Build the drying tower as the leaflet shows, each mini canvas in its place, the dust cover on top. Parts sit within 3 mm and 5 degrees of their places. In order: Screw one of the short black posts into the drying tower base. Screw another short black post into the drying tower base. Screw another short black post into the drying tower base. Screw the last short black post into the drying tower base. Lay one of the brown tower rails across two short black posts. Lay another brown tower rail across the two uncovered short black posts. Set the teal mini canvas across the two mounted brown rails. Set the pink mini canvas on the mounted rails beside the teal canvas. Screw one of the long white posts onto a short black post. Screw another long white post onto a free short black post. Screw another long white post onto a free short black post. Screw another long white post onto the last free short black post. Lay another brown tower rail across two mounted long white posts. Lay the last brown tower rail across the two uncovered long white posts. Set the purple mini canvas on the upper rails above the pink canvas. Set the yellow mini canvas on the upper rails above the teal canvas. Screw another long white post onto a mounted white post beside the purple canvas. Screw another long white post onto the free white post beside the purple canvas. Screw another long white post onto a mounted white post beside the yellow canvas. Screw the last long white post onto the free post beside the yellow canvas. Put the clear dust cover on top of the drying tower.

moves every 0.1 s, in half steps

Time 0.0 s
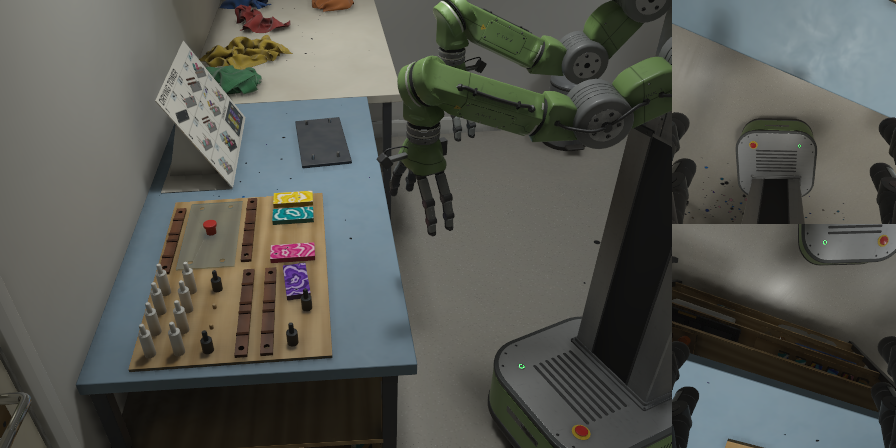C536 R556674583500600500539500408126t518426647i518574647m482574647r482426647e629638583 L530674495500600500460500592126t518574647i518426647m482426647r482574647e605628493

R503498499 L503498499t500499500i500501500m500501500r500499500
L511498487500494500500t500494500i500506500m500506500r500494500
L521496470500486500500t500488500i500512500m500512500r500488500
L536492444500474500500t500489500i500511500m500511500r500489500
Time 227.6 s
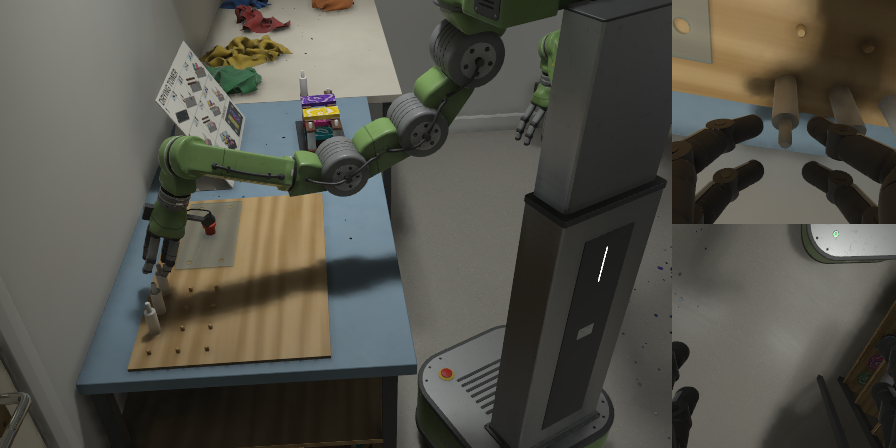C536 R637719649500600500411500454126t518426647i518574647m482574647r482426647e642685577 L395704495461591491523500403031t519524646i518477646m482477646r482523646e493664518

L485542495
L488528497m500499500
hold
hold
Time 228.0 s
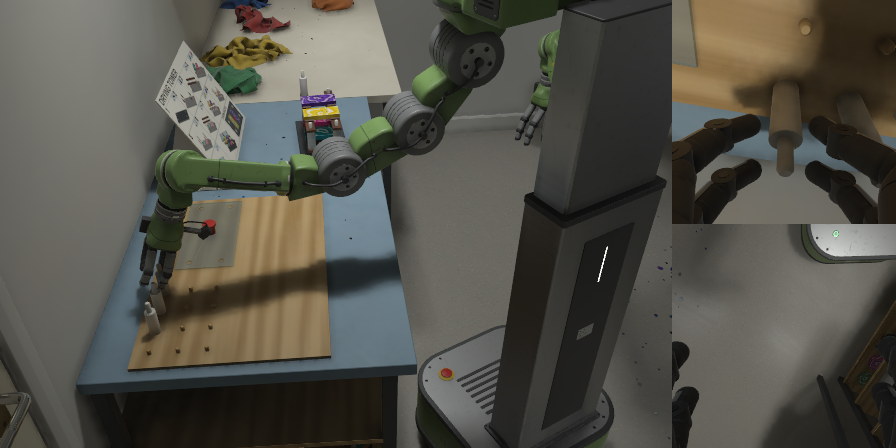C536 R637719649500600500411500454126t518426647i518574647m482574647r482426647e642685577 L392709495460591491523500403033t519524647i518476647m482476647r482524647e491663518

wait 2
L503498499
hold
L504498500
hold
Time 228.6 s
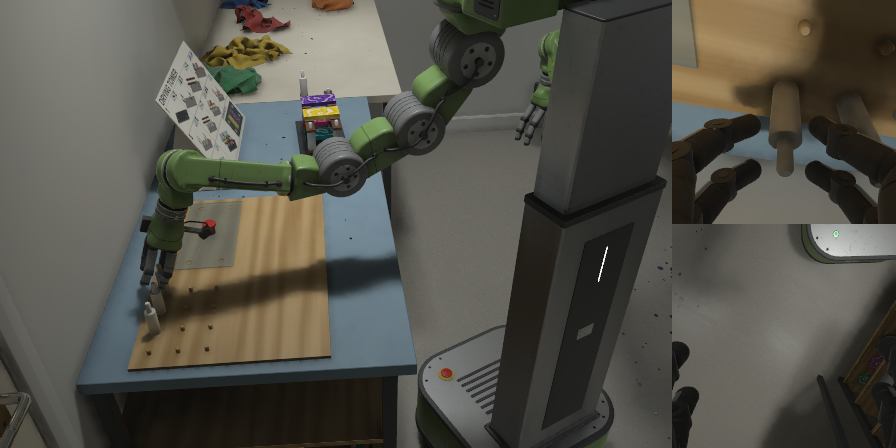C536 R637719649500600500411500454126t518426647i518574647m482574647r482426647e642685577 L393709495460591491523500403033t519524647i518476647m482476647r482524647e492664518

hold
hold
Lt500494500i500506500m500506500r500495500
Li500511500m500511500r500489500
Lt500494500i500506500m500505500r500493500
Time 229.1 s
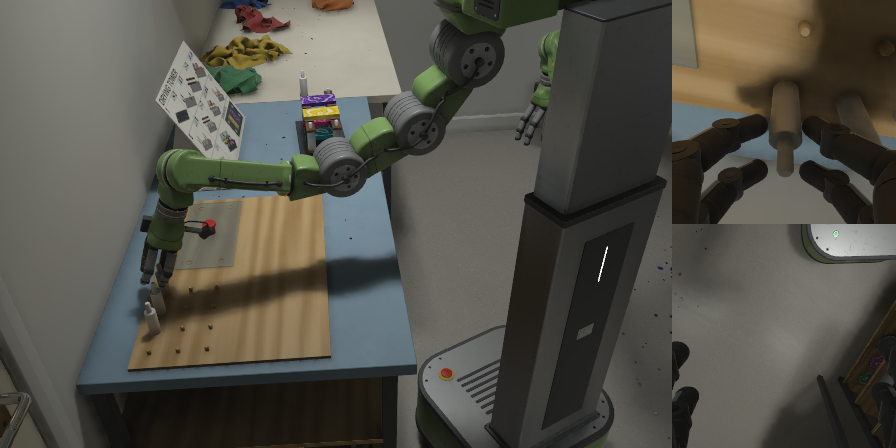C536 R637719649500600500411500454126t518426647i518574647m482574647r482426647e642685577 L393709495460591491523500403021t519519647i518482647m482482647r482518647e492664518

Lt500494500i500506500m500505500r500495500
Lt500496499i500504499m500504499r500497499
Lt500493497i500511495m500510496r500491496
Lt500490495i500518492m500514494r500486494
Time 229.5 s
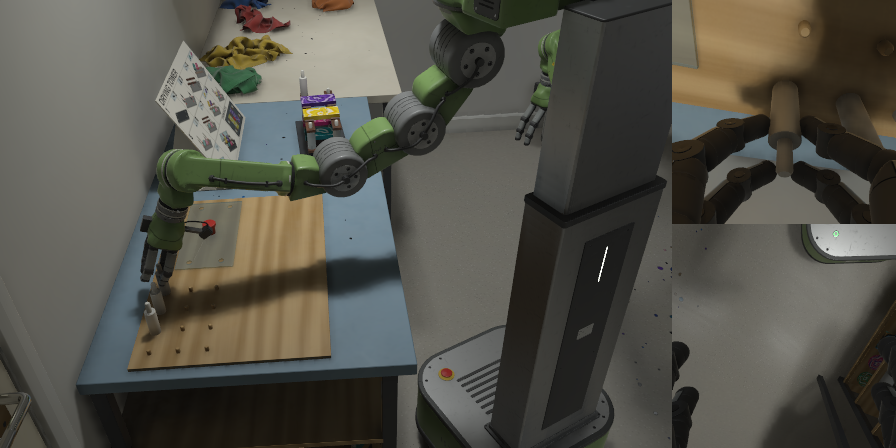C536 R637719649500600500411500454126t518426647i518574647m482574647r482426647e642685577 L393709495460591491523500403018t519517647i518483647m482488645r482513645e492664518

Lt500489495m500512494
Lt500487495i500518493m500509497r500492497
hold
hold
L503476499
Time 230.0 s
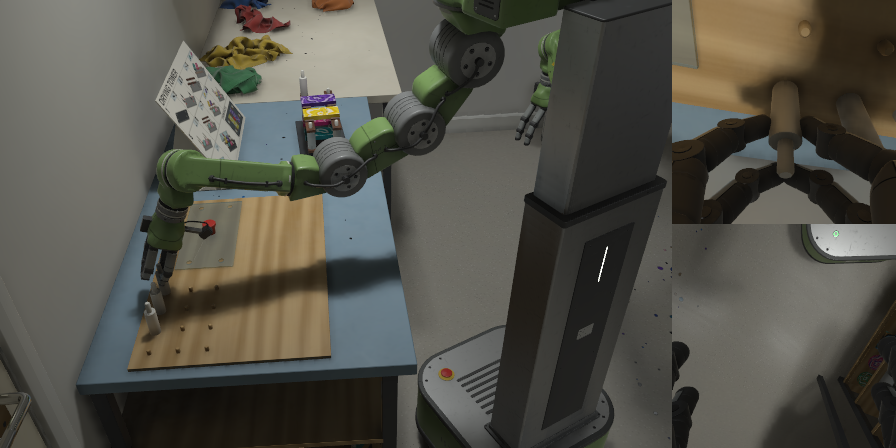C536 R637719649500600500411500454126t518426647i518574647m482574647r482426647e642685577 L393709495460591491523500403016t519517646i518484646m482495643r482507643e492664518

L505454504
L513434524500502500500
L526430548500506500500
L538434578500510500500
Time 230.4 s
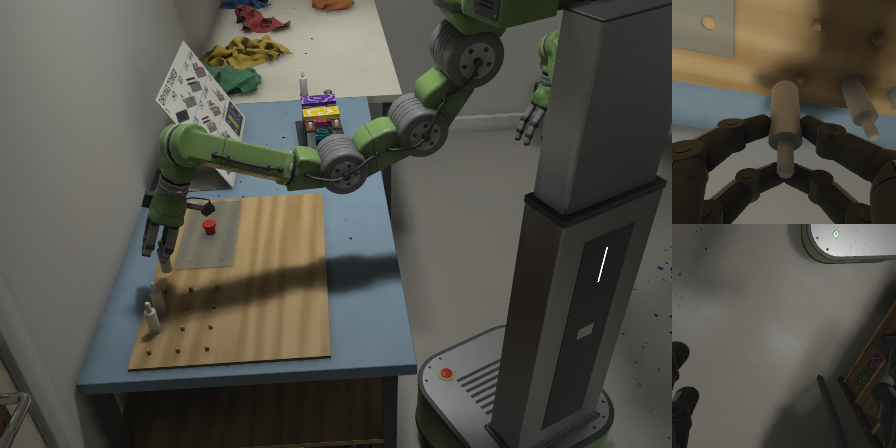C536 R637719649500600500411500454126t518426647i518574647m482574647r482426647e642685577 L396696501459591492520500402016t519517646i518484646m482495643r482507643e493663520

L550448604501514498500
L554464619501518498500
L554476623501520498500
L553484625501522498500
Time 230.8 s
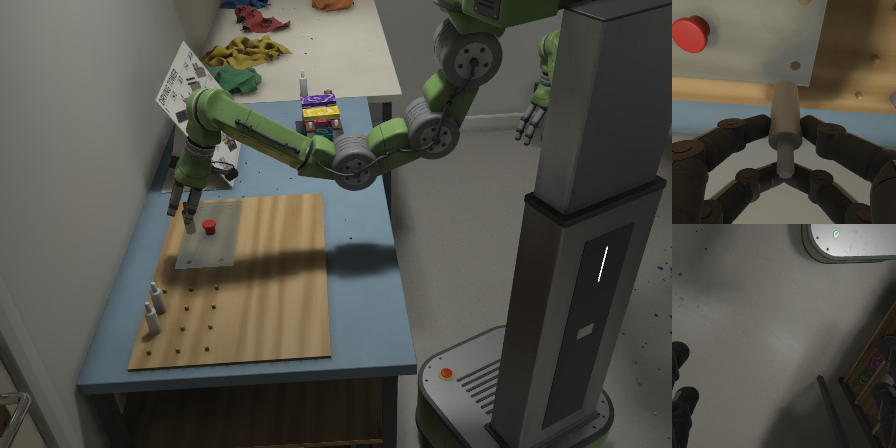C536 R637719649500600500411500454126t518426647i518574647m482574647r482426647e642685577 L406689525459591497508500400016t519517646i518484646m482495643r482507643e499668529

L552486627501524498500
L551486629501526498500
L551486629501528498500
L551486629500528500500
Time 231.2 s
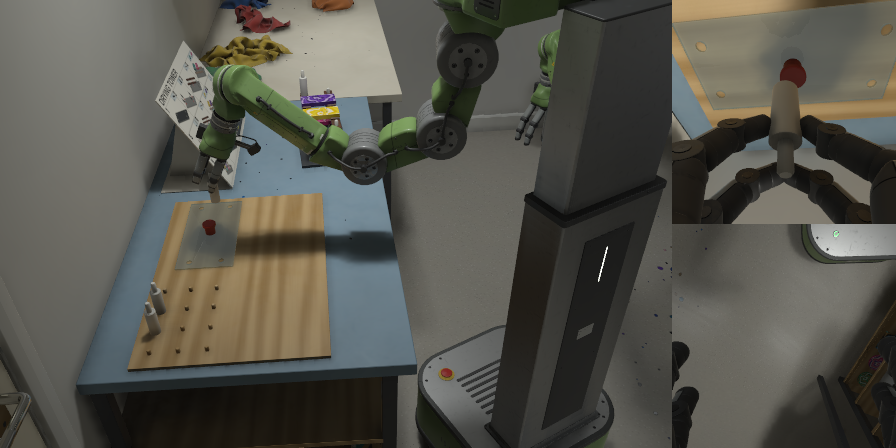C536 R637719649500600500411500454126t518426647i518574647m482574647r482426647e642685577 L415687549459591503492500400016t519517646i518484646m482495643r482507643e506670539

L550486626500530500500
L550486626501530498500
L549486625503530499500
L549484625503532499500
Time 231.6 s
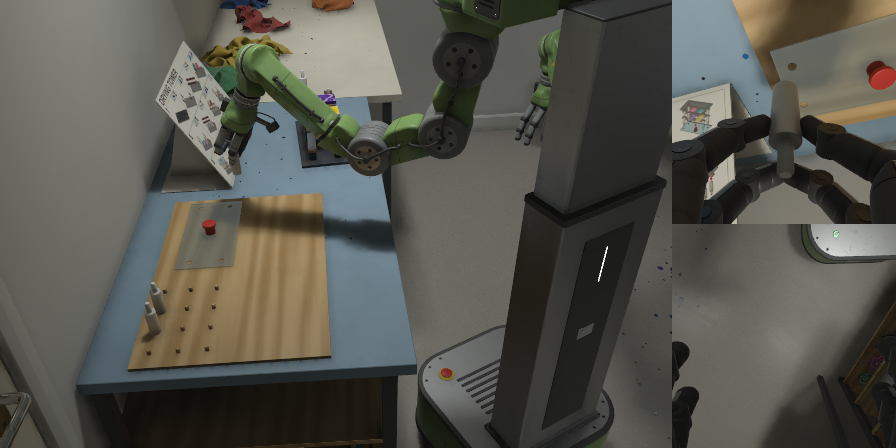C536 R637719649500600500411500454126t518426647i518574647m482574647r482426647e642685577 L426684578461591512469500405016t519517646i518484646m482495643r482507643e510671548

L550486626501532498500
L551486624500532500500
L551484624502532501500
L554484623503532499500
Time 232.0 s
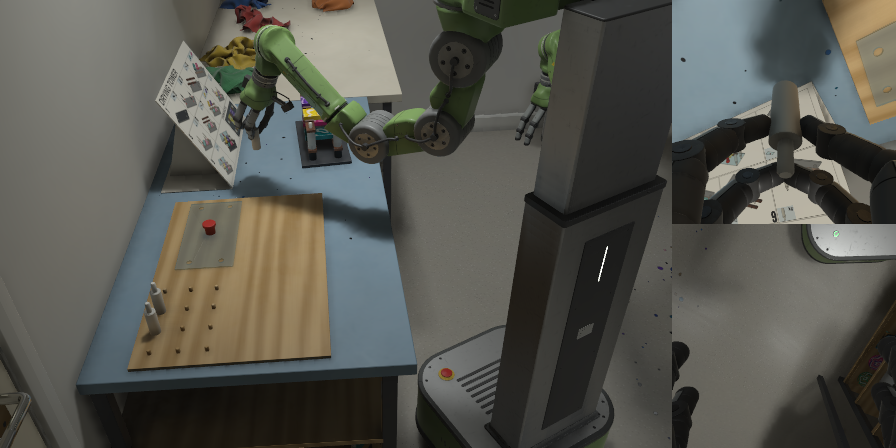C536 R637719649500600500411500454126t518426647i518574647m482574647r482426647e642685577 L436682605465591521448500414016t519517646i518484646m482495643r482507643e512669557

L555484622501532498500
L556486620500532500500
L557486621502530501500
L560486620502530501500
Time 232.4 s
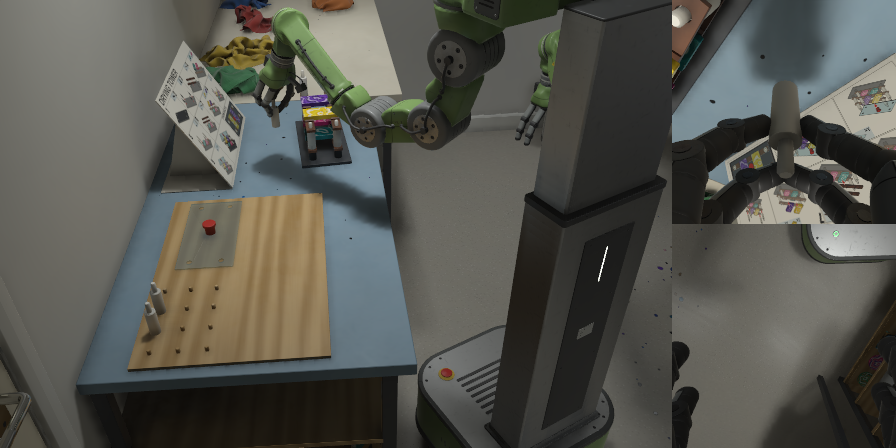C536 R637719649500600500411500454126t518426647i518574647m482574647r482426647e642685577 L448679630470592527431499428016t519517646i518484646m482495643r482507643e514665568

L563484619503528499500
L566484616503528499500
L567484614502526501500
L570484613502526501500
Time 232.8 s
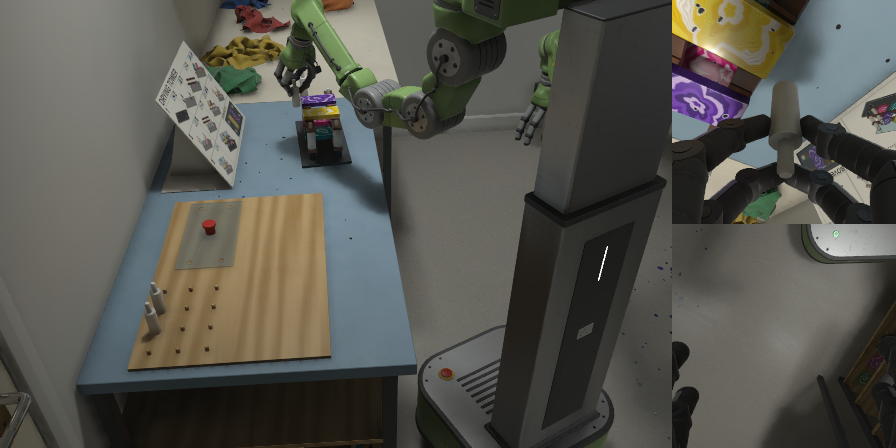C536 R637719649500600500411500454126t518426647i518574647m482574647r482426647e642685577 L460677652476592532420500441016t519517646i518484646m482495643r482507643e516660580

L572484612503524499500
L576484610503522499500
L579486604502520501500
L579494598502516501500
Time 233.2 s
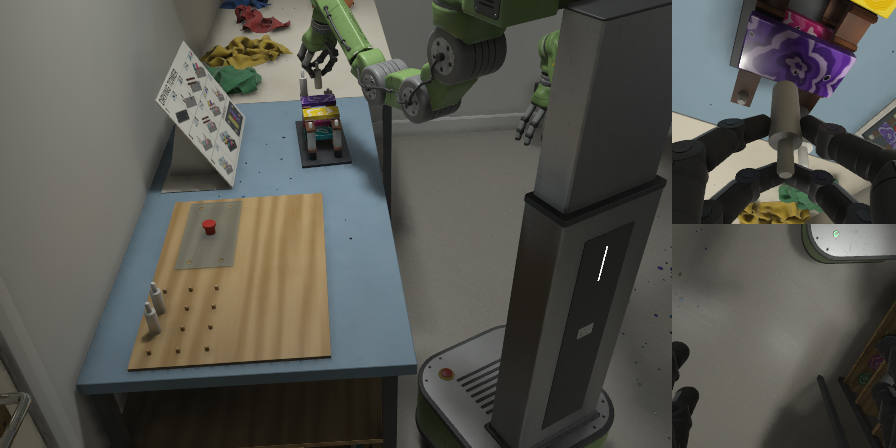C536 R637720649500600500411500454126t518426647i518574647m482574647r482426647e642685577 L477674678482592536410500456016t519517646i518484646m482495643r482507643e521652593

L574504586502514501500
L553518561
L529526532503504499500
L511522510503502499500
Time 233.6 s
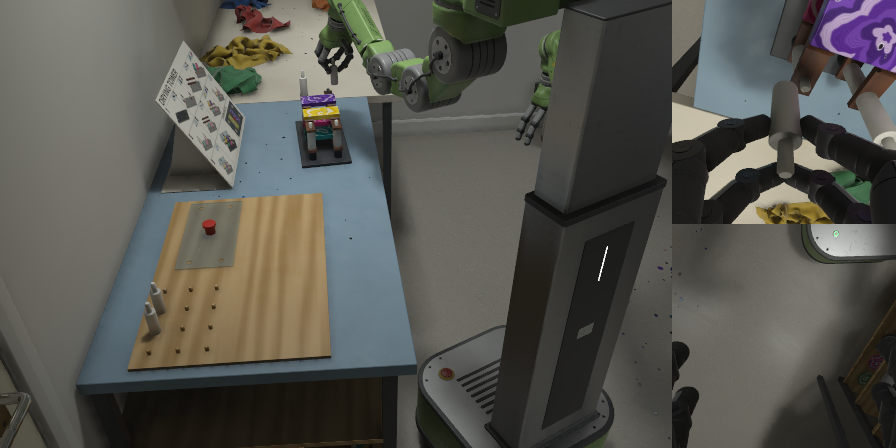C536 R637720649500600500411500454126t518426647i518574647m482574647r482426647e642685577 L487678689484592537408500460016t519517646i518484646m482495643r482507643e525649600

hold
hold
hold
Le500486500
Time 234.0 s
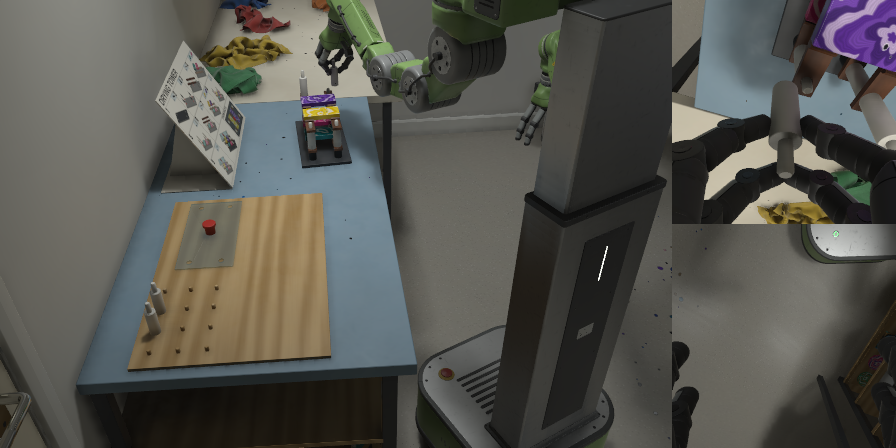C536 R637719649500600500411500454126t518426647i518574647m482574647r482426647e642685577 L487679689484591538408500461016t519517646i518484646m482495643r482507643e526650599

hold
L497498496
L493498497
L489498495
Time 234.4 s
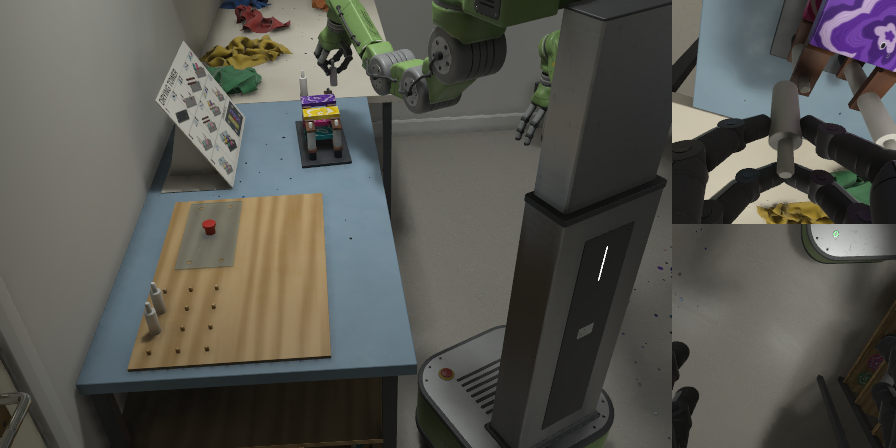C536 R637720649500600500411500454126t518426647i518574647m482574647r482426647e642685577 L487679689484591538408500461016t519517646i518484646m482495643r482507643e525649599

L489500495
L489500495
L491500496499500502500
L491500496
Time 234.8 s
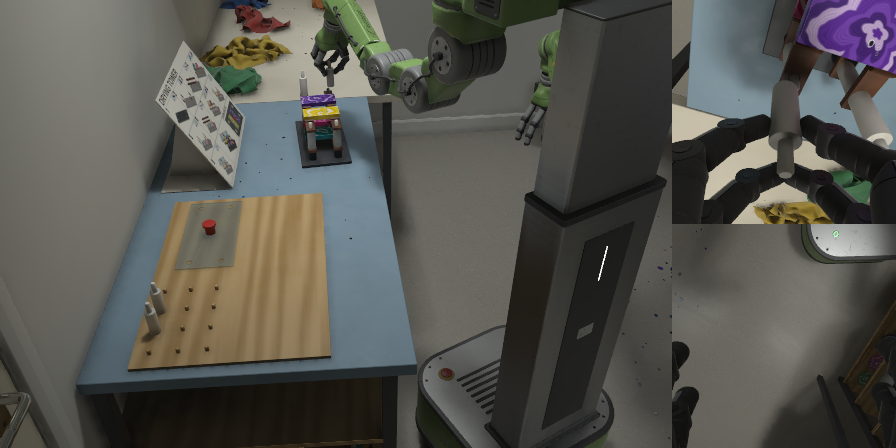C536 R637720649500600500411500454126t518426647i518574647m482574647r482426647e642685577 L484679689484591537408500461016t519517646i518484646m482495643r482507643e524648599

L491502496
L491504496
L493506497
L497508496501498503500
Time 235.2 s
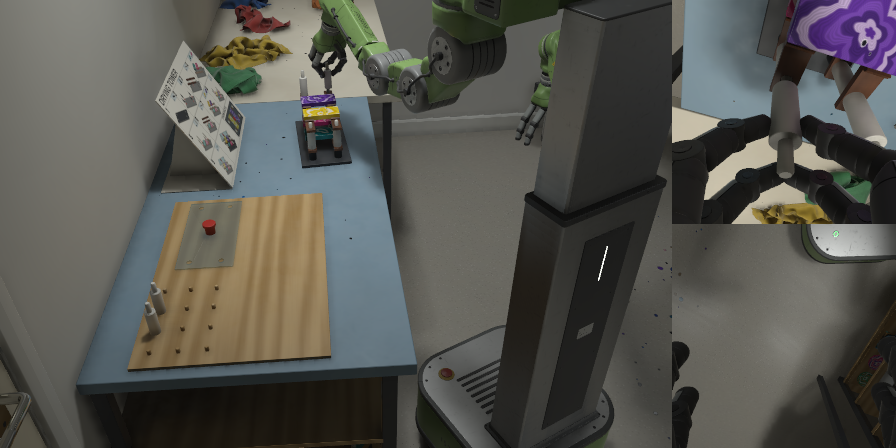C536 R637720649500600500411500454126t518426647i518574647m482574647r482426647e642685577 L482680689483591537408499461016t519517646i518484646m482495643r482507643e524648599

L499510497
L501510498
L501510498
L502510496
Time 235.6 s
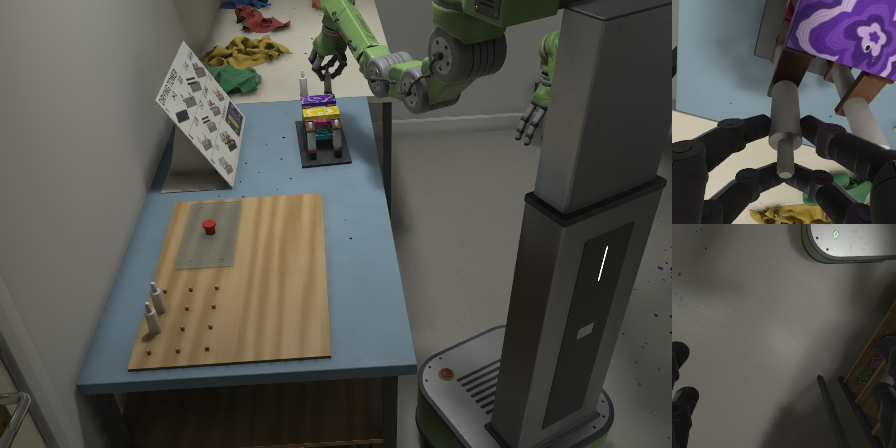C536 R637720649500600500411500454126t518426647i518574647m482574647r482426647e642685577 L482683689482591537408499460016t519517646i518484646m482495643r482507643e524650598

L502510496
L501506498
L501502498
hold
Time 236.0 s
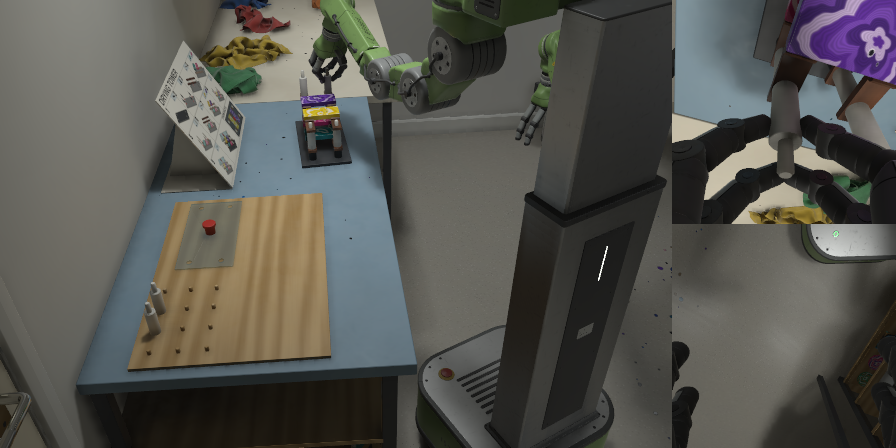C536 R637720649500600500411500454126t518426647i518574647m482574647r482426647e642685577 L482684689482591538408499460016t519517646i518484646m482495643r482507643e524651598

hold
hold
hold
L499498497
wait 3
Lt500494498i500509498m500503499r500496499
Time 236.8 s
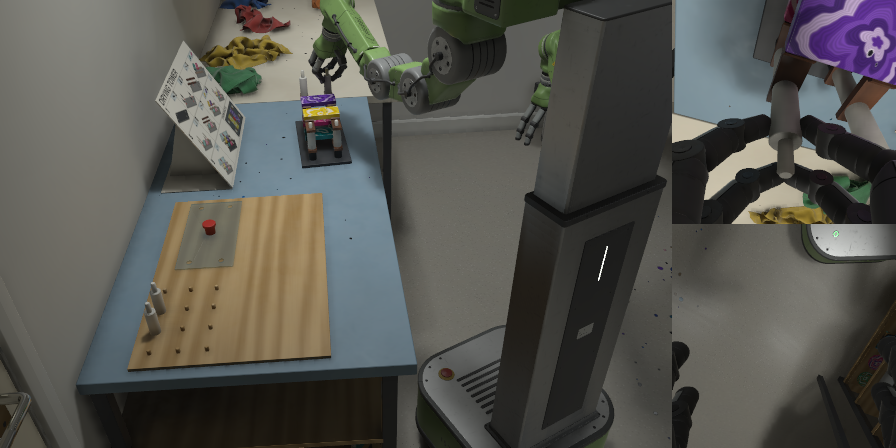C536 R637720649500600500411500454126t518426647i518574647m482574647r482426647e642685577 L482684688482591537408499460016t519517646i518484646m482495643r482507643e524651598

L500496496t499500500i500501500m500501500r500499500
Lt500501500i500499500m500499500r500501500
L499492497t500501500i500499500m500498500r500502500
L501478498t500502500i500498500m500498500r500502500
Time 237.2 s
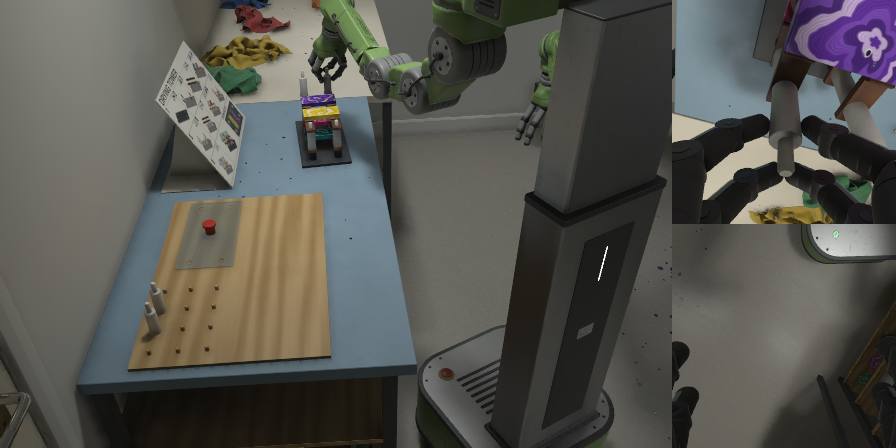C536 R637720649500600500411500454126t518426647i518574647m482574647r482426647e642685577 L482683688482591537408499460021t518519647i518482647m482493644r482509644e524651598

L500460496t500503500i500498500m500497500r500503500
L496448485t500508499i500492499m500486501r500512501
L489448468500498500500m500484502r500514502
L474466434500492500500t500504500i500494500m500486502r500513502
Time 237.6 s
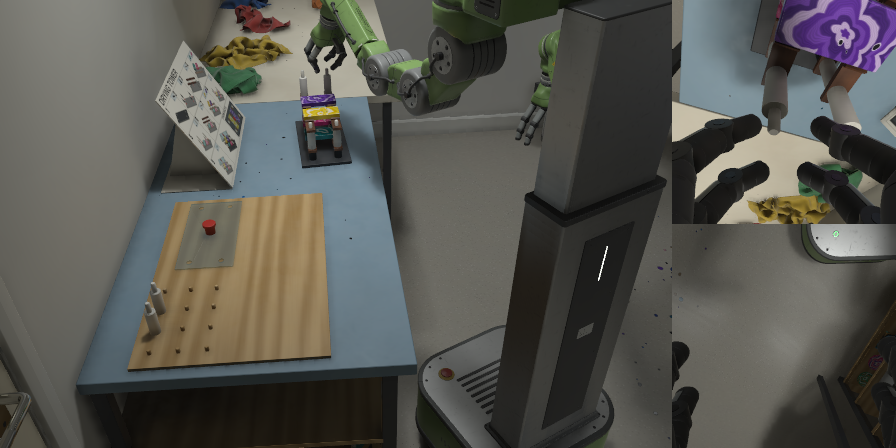C536 R637720649500600500411500454126t518426647i518574647m482574647r482426647e642685577 L480674684482591538409499459035t518526646i518476646m482480645r482520645e523648598

L461486401499488497500
L452504377499484497500m500496501r500504501
L450510369498482499500r500502501
L449516367498478499500
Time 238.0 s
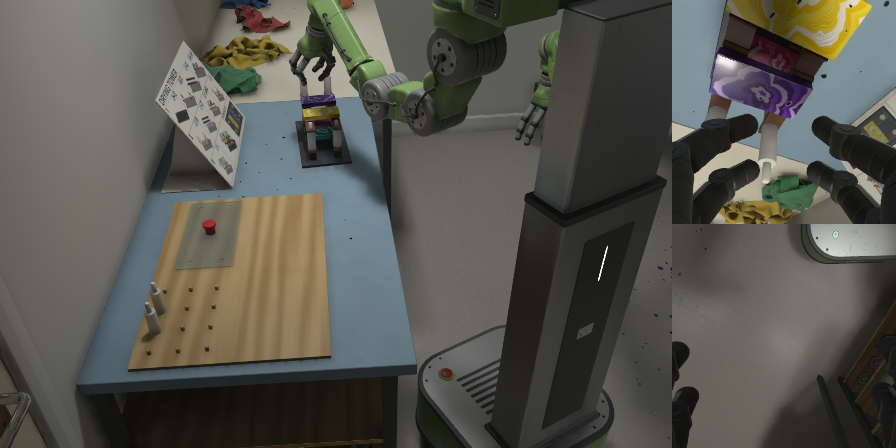C536 R637719649500600500411500454126t518426647i518574647m482574647r482426647e642685577 L472674663479591536413499450037t518527647i518474647m482474646r482525646e521657585

L448516368498476499500r500501500
L448516368498476499500
L448516368498474499500
L448516368498472499500
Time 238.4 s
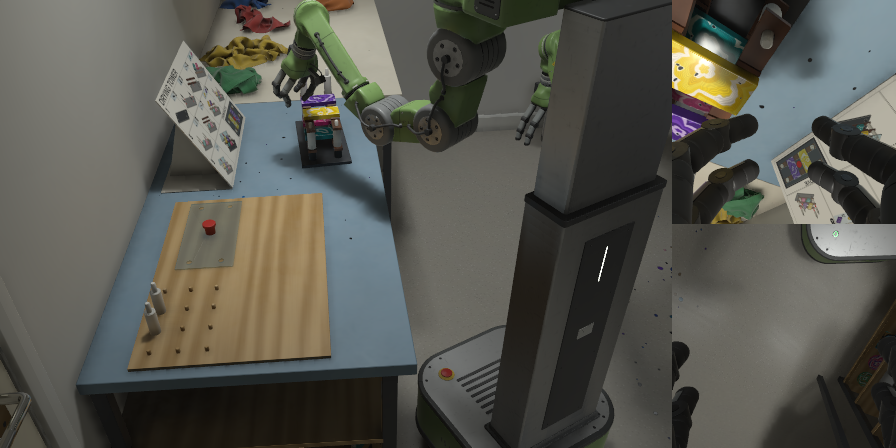C536 R637719649500600500411500454126t518426647i518574647m482574647r482426647e642685577 L460677633473591532425500434037t518527647i518474647m482474646r482526646e520665570

L448516368498472499500
L449516367498470499500
L449516367497470501500
L448516368497468501500
